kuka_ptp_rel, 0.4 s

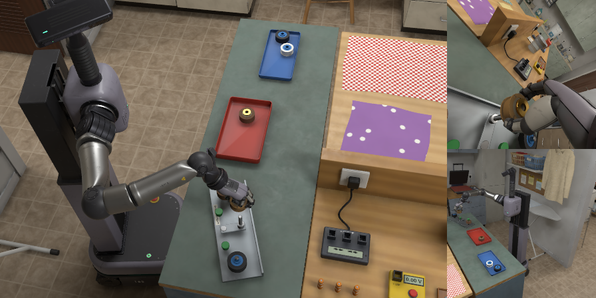R joints 133 81 56 106 -106 -69 42, 503 -362 1049, 0 0 -100, 96 -28 0, 39, tips 13 12 104, 20 63 105, 5 63 105, -9 35 47. Torso joints 778. Base. Camera 552 -1161 2381, -6 60 -80, 100 1 -7

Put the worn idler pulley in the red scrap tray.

PTP_REL {A1 -5.48, A2 -9.86, A3 1.60, A4 8.09, A5 -3.84, A6 0.08, A7 17.89}
GRIP(23.6)
SET_thumb({thumb_x -1.7, thumb_y 0.5, thumb_z -0.4})
SET_middle({middle_x 1.1, middle_y -0.2, middle_z 0.0})
SET_ring({ring_x 0.0, ring_y 1.0, ring_z -0.9})
